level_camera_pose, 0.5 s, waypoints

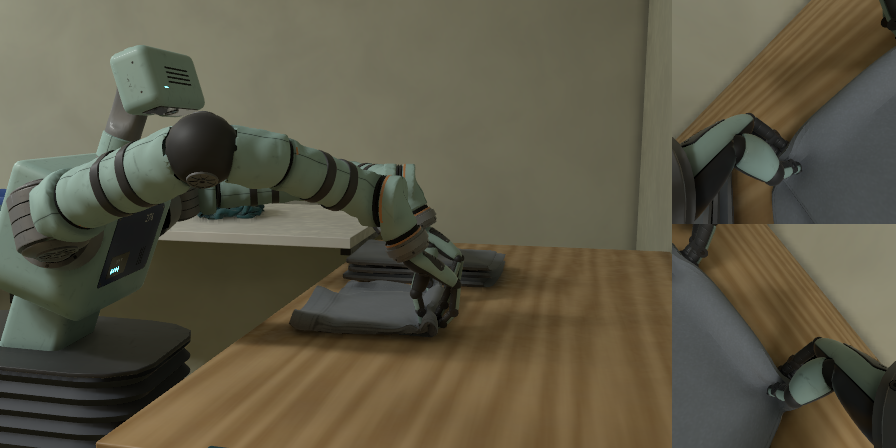R 143 307 1126, -12 99 8, 99 12 -5, 2, tips 14 27 104, 18 42 105, 4 43 104. L 181 308 1321, -13 99 -5, -97 -12 19, 4, tips 14 -26 104, 17 -43 105, 3 -41 106. Base. Camera 325, 0 14 99, 100 0 0
R536577532488599508599512495002t500500500i500500500m500500500 L545577580487599495403488519004t500500500i500500500m500500500 B500500500

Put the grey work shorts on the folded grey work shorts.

R534571532488599508599512495000t504537480i497476486m500488494 L544571581487599496403488519000t504462480i498525486m502515492
